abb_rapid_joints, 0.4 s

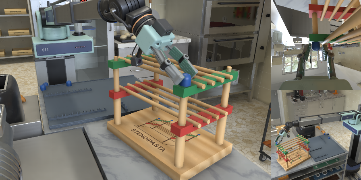R joints -5 96 285 285 19 -46 156, 1239 149 273, 73 29 -61, -37 93 0, 42. Torso joints 701. Base. Camera 1680 -160 437, -86 37 -36, 40 92 0
MoveAbsJ [-4.6,95.6,285.2,285.2,18.9,-46.4,155.9], vmax, fine, tool0;
g_MoveTo 41.7;
Set_torso [701.3];
Set_base [0.0,0.0,0.0];

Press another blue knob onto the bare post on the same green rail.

MoveAbsJ [-3.4,98.7,269.6,269.6,21.0,-51.3,153.3], vmax, fine, tool0;
Set_base [0.0,-0.2,0.0];
